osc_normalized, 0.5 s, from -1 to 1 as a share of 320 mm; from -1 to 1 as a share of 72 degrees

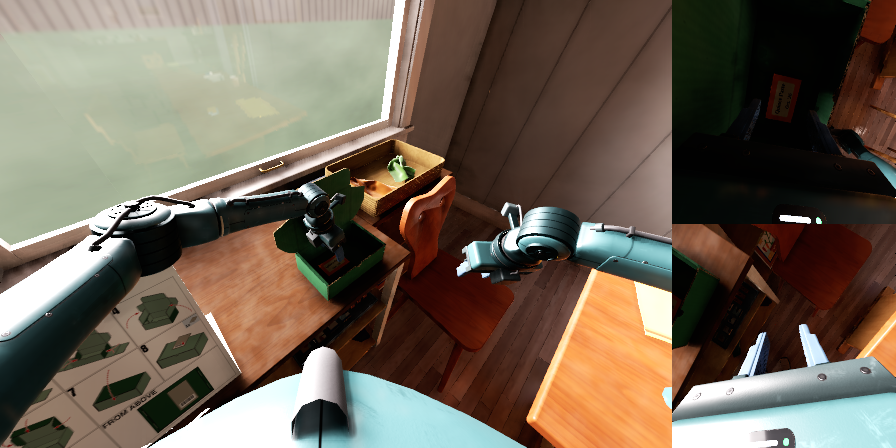R 416 -323 182, 37 -4 -93, -10 -99 0, 43. L 569 -13 98, 16 -19 -97, -79 -62 -1, 63. Base. Camera 113 -4 614, 74 -3 -67, -4 -100 0

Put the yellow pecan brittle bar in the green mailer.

[0.000, 0.000, 0.000, 0.000, 0.000, 0.000, 0.23, -0.237, 0.265, 0.302, 0.000, 0.006, -0.023, -0.15, 0.000, 0.000, 0.000]
